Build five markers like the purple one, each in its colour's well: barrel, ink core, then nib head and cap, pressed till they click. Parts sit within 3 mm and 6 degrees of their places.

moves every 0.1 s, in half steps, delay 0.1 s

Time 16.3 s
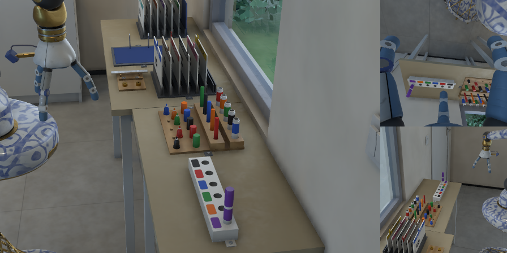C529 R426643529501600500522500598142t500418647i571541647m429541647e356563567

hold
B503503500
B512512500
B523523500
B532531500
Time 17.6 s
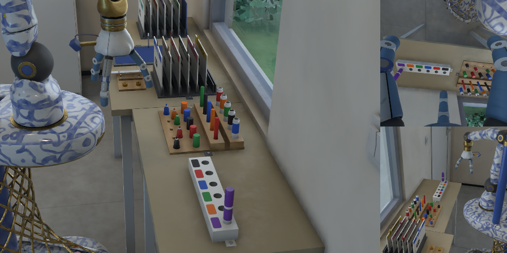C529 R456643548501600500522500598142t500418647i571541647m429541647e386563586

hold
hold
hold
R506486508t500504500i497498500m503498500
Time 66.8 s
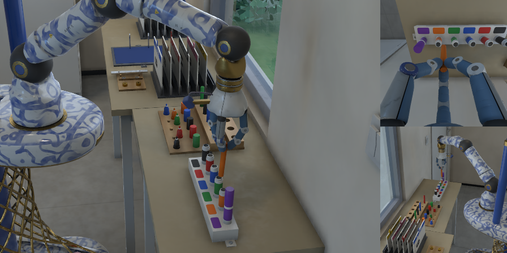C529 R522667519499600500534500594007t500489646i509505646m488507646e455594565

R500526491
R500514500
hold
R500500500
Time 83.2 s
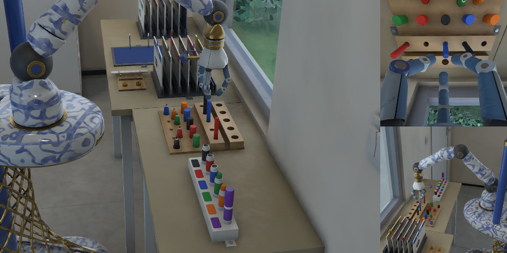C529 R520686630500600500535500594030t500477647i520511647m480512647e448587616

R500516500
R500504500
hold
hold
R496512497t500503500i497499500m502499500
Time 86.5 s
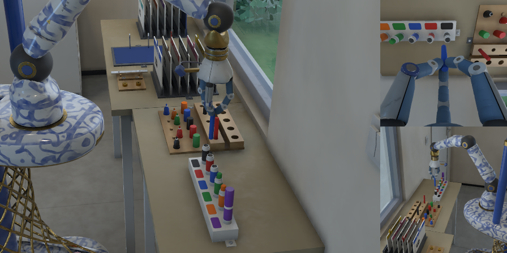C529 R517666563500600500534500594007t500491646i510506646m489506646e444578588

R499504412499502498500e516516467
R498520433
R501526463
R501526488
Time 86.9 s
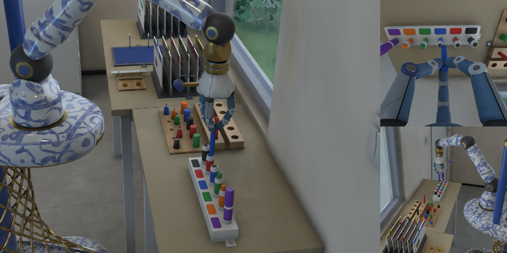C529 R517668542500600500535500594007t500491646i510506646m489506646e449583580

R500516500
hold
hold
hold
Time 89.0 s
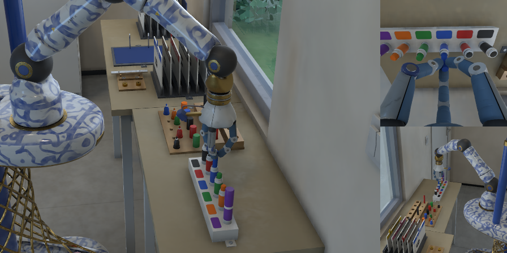C529 R519689542500600500535500594007t500491646i510506646m489507646e456590578

R500528500
R500510500
hold
hold
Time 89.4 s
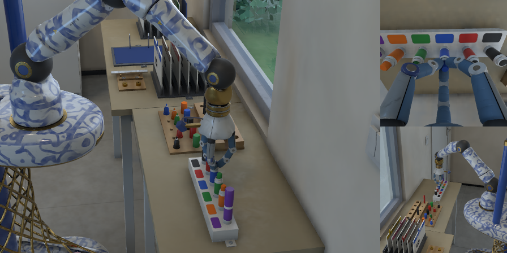C529 R519693542500600500535500594007t500491646i510506646m489507646e457591577

R500500500t500505497i492496495m509496495
Rt500499500i499500500m501500500
R500498500i501500500m499500500
R500496500t500499500i501501500m499501500
R499480503t500498500i501501500m499501500
R499464507t500497500i502501500m498501500
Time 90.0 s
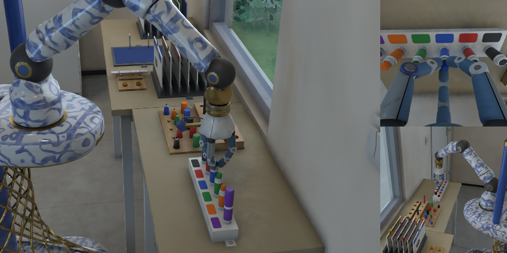C529 R519692542500600500535500594011t500489646i513507647m487508647e456590578

R501456531t500490500i507504500m492504500
R504454559t500490500i507504500
R506466585t500492500m495503500e485480549
R508480600
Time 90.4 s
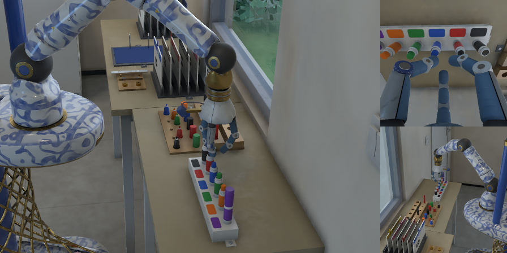C529 R519684549501600500535500594024t500480646i517510647m482510647e453586581

R506488605
R506492605501498502500
R506494605
R506496605
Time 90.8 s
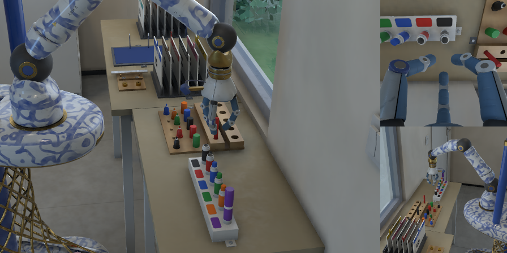C529 R522680575500600500534500594030t500477646i520511647m480512647e450583595

R506500605500500500500
R507508603
R506522585
R505532561e513516534
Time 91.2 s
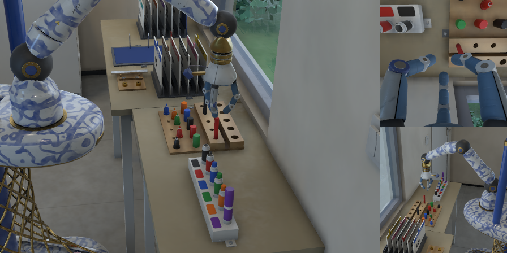C529 R523681595500600499534501594030t500477646i520511647m480512647e449583601

R502532533
R499528512
R500516500
hold
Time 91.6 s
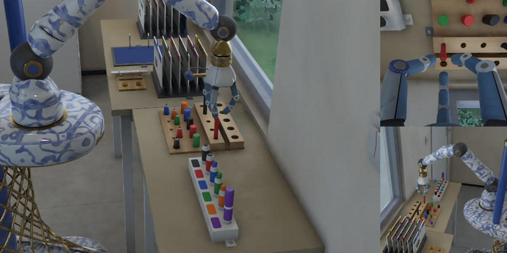C529 R524688604500600500534500594030t500477646i520511647m480512647e452587606

hold
hold
hold
R499512498t500502500i497499500m503498500
R499524498t500504500i495497500m504497500
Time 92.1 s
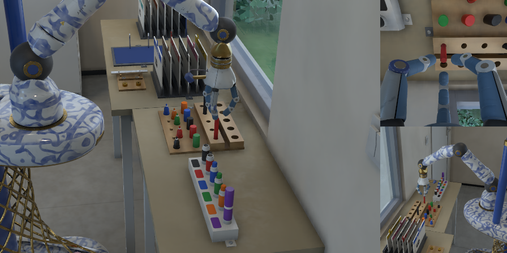C529 R524688604500600500534500594030t500477646i520511647m480512647e452587606

R500526500501500502500t500504500m504497500
R500520500t500504500i495497500m505497500
R499512498t500504500i495497500m505498500
Rt500504500i495497500m505498500
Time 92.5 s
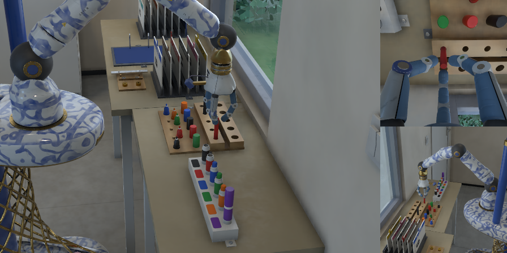C529 R524693604499600500534500594020t500481646i515509647m484509647e454589606

Rt500504501i495497500m505497500
Rt500504501i495497500m505497500
Rt500505500i495497500m505497500
Rt500505497i493496496m506496496
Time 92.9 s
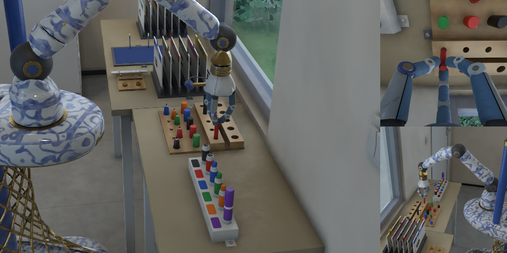C529 R524694603499600500534500594010t500486648i510506648m489506648e454589606

R500498500t500509494i488493491m512493491
R500486500t500513492i483490487m517490487
R500468500i484491489m516491489
R498446496m515491490
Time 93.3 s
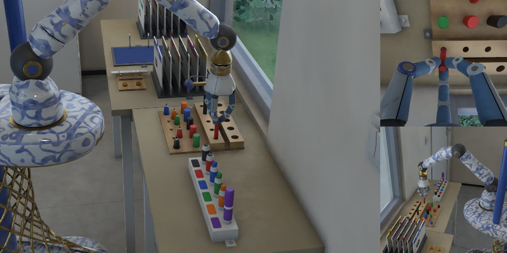C529 R524691603500600500534500594007t500487646i509505646m491506646e453587606

R498430488
R494426463i485492491
R491430437
R488442418
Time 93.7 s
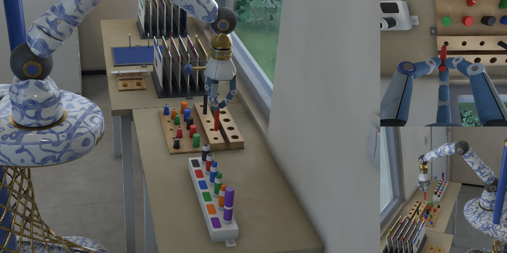C529 R523677598500600500534500594007t500487646i509505646m491506646e447581601

R486456410
R486468405e487488471
R484474402
R484478402
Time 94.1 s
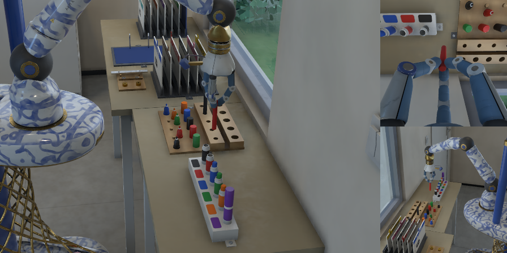C529 R519668577500600500534500594007t500487646i509505646m491506646e444578594

R484486402497500499500
R487504416m514490491
R490522438
R496528466500500500500
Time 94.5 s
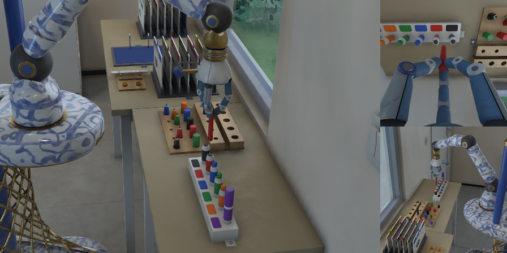C529 R516666558500600500534500594007t500487646i509505646m491506646e445578587

R499524489
R497514499
hold
R500500500
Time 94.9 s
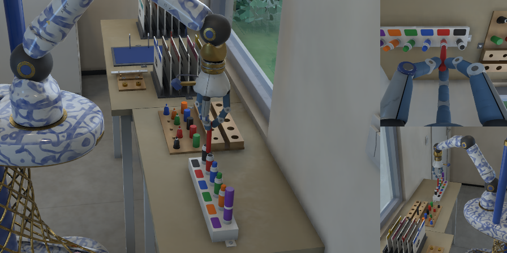C529 R515671555500600500534500594007t500487646i509505646m491506646e446579586

hold
R501500502
R505504502i486491490
R511508503
R510508502
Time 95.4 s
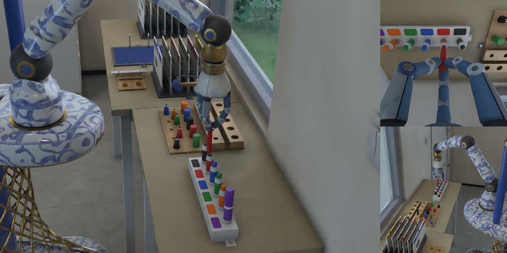C529 R516672555500600500534500594007t500487646i509505646m491506646e446580586

R503506501
R500506500
R500508500
R500510500
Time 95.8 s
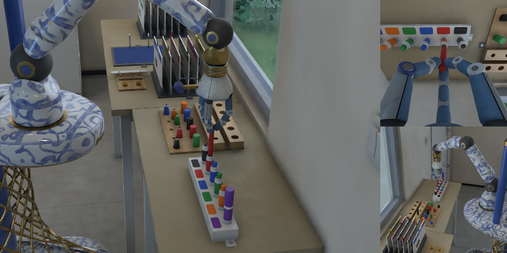C529 R517674555500600500534500594007t500487646i509505646m491506646e448581586

R500512500
hold
hold
hold
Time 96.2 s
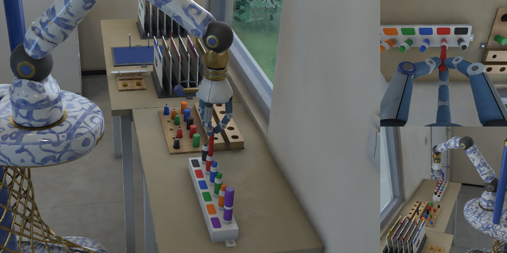C529 R517675555500600500534500594007t500487646i509505646m491506646e448581586

R498526501
R499556503t500513493i486491491m514489491
R501570502
R501570502e527526504
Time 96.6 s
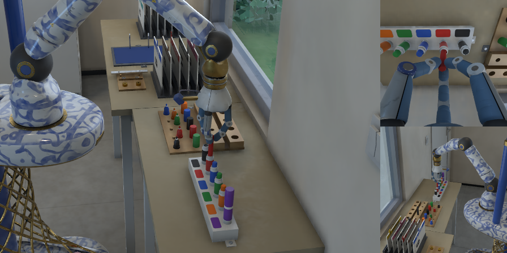C529 R517683556500600500534500594007t500487646i509505646m490506646e450583585

R500552500
R501528502
R500512500
hold
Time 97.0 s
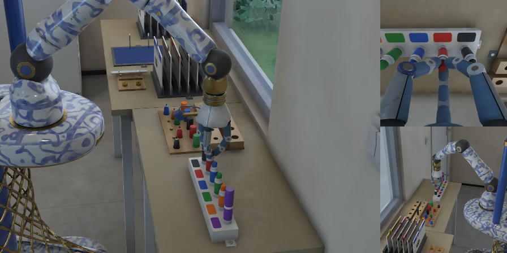C529 R517693556500600500534500594007t500487646i509505646m490506646e455587585

hold
R500500500t500507497i493495496m507494496
Rt500501500i499500500m501500500
Rt500499500i501500500m499500500
R500496500t500499500i501501500m499501500
R500480500t500498499i502501499m498501499
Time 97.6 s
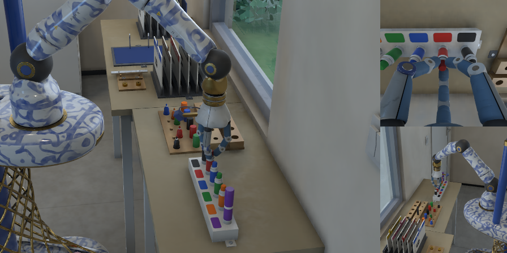C529 R517693556500600500534500594010t500485647i510506647m489507647e455587585

R499462503t500498499i502501499m498501499
R499444514t500491500i509505500m492505500
R500432530t500492500
R499442555t500495501i507504501
